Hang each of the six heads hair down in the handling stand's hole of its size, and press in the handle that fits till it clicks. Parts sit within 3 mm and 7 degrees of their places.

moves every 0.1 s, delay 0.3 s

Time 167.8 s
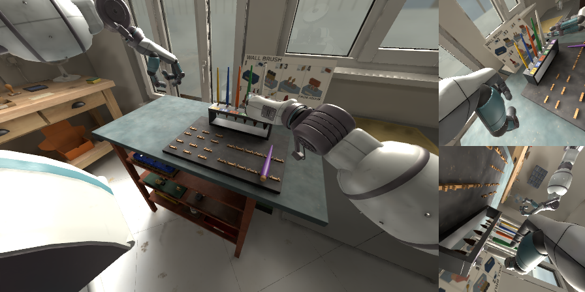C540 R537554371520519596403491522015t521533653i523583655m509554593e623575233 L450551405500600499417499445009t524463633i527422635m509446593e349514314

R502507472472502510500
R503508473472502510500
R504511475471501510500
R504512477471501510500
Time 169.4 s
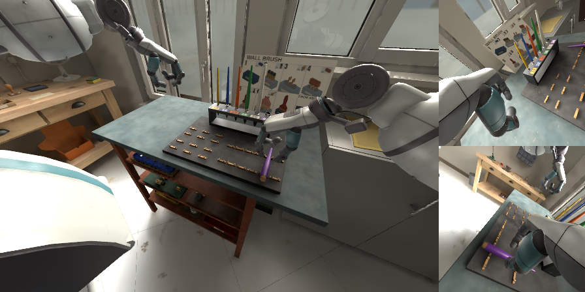C540 R541582334494600498411495545015t521533653i523583655m509554593e627555235 L450551405499600499417499445009t524463633i527422635m509446593e349514313

R500500500
hold
hold
R500507500500501499500
R500515500499502498500
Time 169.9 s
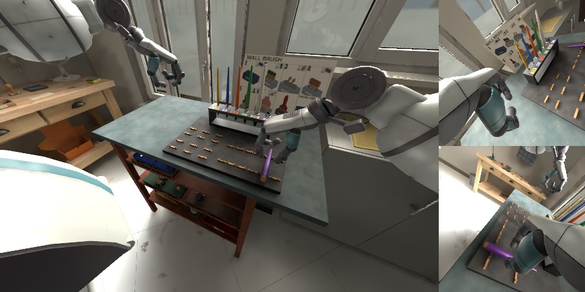C540 R541582334494600497411496545015t521533653i523583655m509554593e627555235 L450551405499600499417499445009t524463633i527422635m509446593e349514313

R500517500
R499513500
R500507500
hold
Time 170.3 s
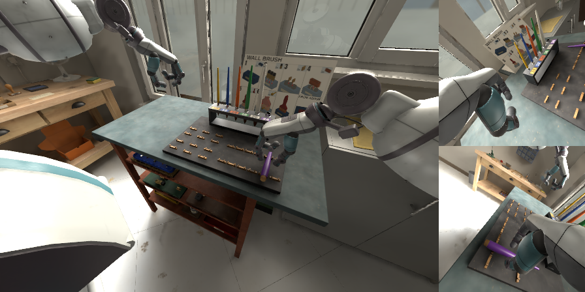C540 R541586334495600496412498547015t521533653i523583655m509554593e627557235 L450551405499600499417499445009t524463633i527422635m509446593e349514313

R500500500
hold
Rt500502500i500497500
Rt500506500i500494500
hold
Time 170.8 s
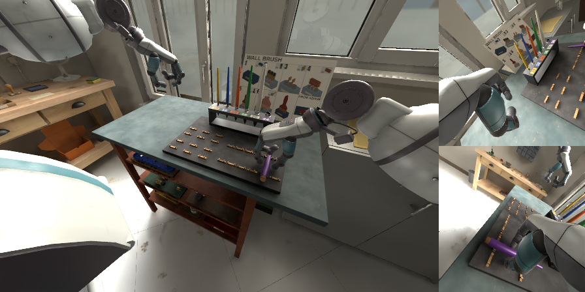C540 R541588334495600497412498547015t521533653i523583655m509554593e627558235 L450551405499600499417499445009t524463633i527422635m509446593e349514313

Rt500505500i501494500
Rt500505500i501494500
Rt500505500i501494500
Rt500501499i500498499
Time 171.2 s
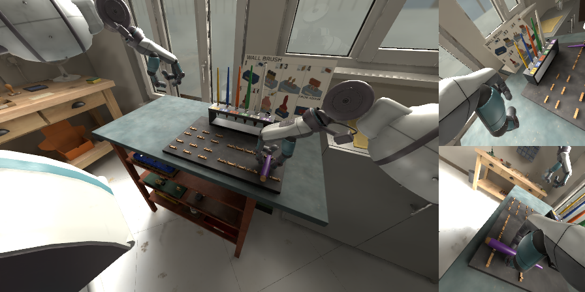C540 R541588334495600497412498547006t521539653i523577655m509554593e627558235 L450551405499600499417499445009t524463633i527422635m509446593e349514313

Rt501504498i501495498m500500498
Rt501508497i501492497m500499496
Rt501510497i501491497
Rt501509498m500500496
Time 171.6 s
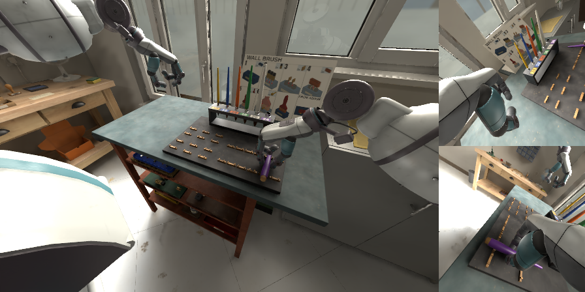C540 R541588334495600497412498547004t521540653i524575655m509554593e627558235 L450551405499600499417499445009t524463633i527422635m509446593e349514313

Rm500500496
Rm500500496
Rm500500496
hold
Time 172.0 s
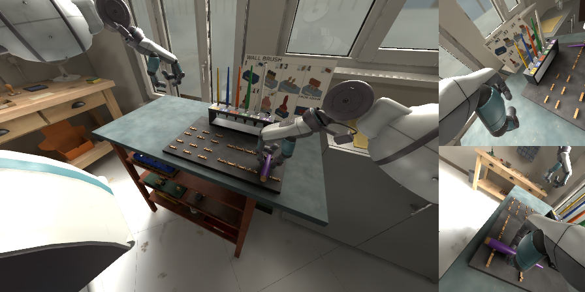C540 R541588334495600497412498546003t521541653i524574655m509554588e627558235 L450551405499600499417499445009t524463633i527422635m509446593e349514313

R500498500m500500496
R500489500501500500500
R500479501503499499500m500500496e502486501
R501470504510498497500e505484496
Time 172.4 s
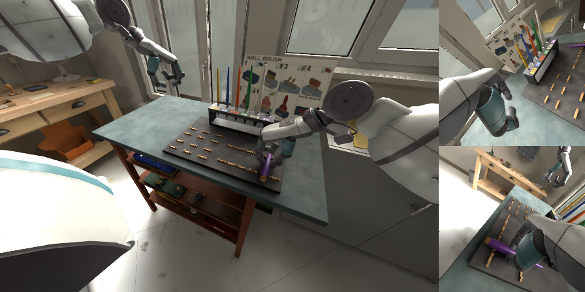C540 R541588334495600497412498547003t521541653i524574655m509554583e627558235 L450551405499600499417499445009t524463633i527422635m509446593e349514313

R502466506518497496500e507486491
R503467509524496495500m500502499
R503469512526495494500
R503472515527495493500
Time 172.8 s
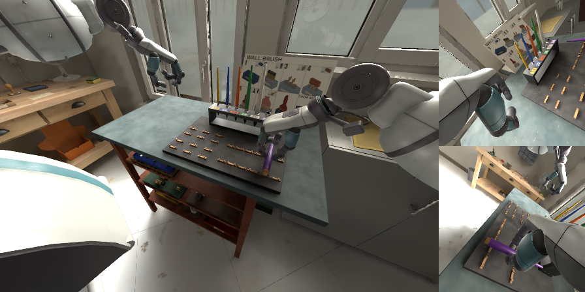C540 R541577336499599511410494544003t521541653i524574655m509554580e629552233 L450551405499600499417499445009t524463633i527422635m509446593e349514313

R503473517527495494500
R504475518527495494500e504507489
R506477520527496494500e503509490
R505479522527496494500e501514492
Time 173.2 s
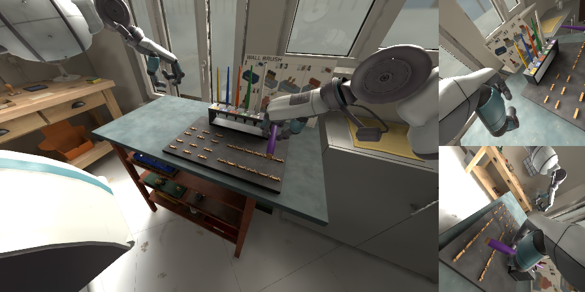C540 R543563344505588548406488533004t521541653i524574655m509556579e631552229 L450551405500600499417499445009t524463633i527422635m509446593e349514313

R505481523527495494500
R505482525527495493500
R506485527527495493500
R506488529528495493500
